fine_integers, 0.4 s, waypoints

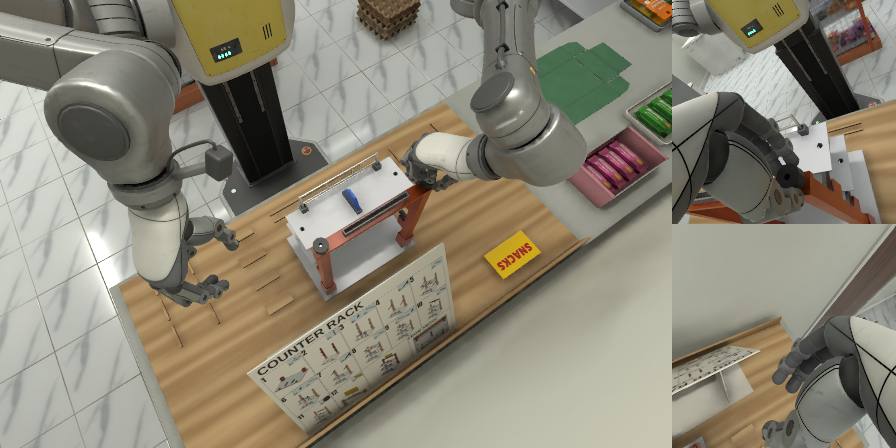R 633 -254 1244, 2 33 -94, 53 -81 -27, 37, tips 14 24 134, 26 77 136, 7 78 135, -11 43 71. L 646 112 1133, 0 -2 -100, 93 37 -1, 19, tips 15 -32 134, 26 -68 136, 7 -67 135, -11 -47 60. Base. Camera 832 -191 1701, -33 19 -92, 54 84 -2
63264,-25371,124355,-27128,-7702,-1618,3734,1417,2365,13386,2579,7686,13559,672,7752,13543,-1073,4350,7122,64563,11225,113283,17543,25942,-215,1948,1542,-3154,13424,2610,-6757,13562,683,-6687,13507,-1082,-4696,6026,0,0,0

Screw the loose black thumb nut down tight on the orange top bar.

63238,-25318,124397,-27127,-7817,-1608,3730,1402,2373,13385,2584,7702,13523,734,7620,13450,-1077,4303,7078,64479,11411,113369,19505,24641,-23,537,1643,-4454,13113,2465,-6251,13409,673,-6130,13231,-1081,-4704,6028,23,60,-3
